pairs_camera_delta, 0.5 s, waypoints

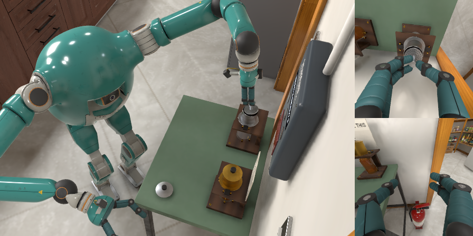R -123 323 990, 89 45 0, -37 73 -57, 66, tips 0 -42 146, 12 41 146, -12 41 147. L 255 -65 1168, 20 69 70, 30 -72 63, 5, tips 0 12 145, 12 -10 146, -12 -10 146. Base. Camera 1098, 0 -62 -78

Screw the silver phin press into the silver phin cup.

R: position x=+0 y=+0 z=+0 grip=+1 thumb thumb_x=+0 thumb_y=+0 thumb_z=+0 index index_x=+0 index_y=+0 index_z=+0 | L: position x=-2 y=+9 z=+12 grip=-5 thumb thumb_x=+0 thumb_y=-9 thumb_z=-4 index index_x=+0 index_y=+8 index_z=-3 middle middle_x=+0 middle_y=+7 middle_z=-3 | base forward=+0 left=+0 turn_left=+0.0
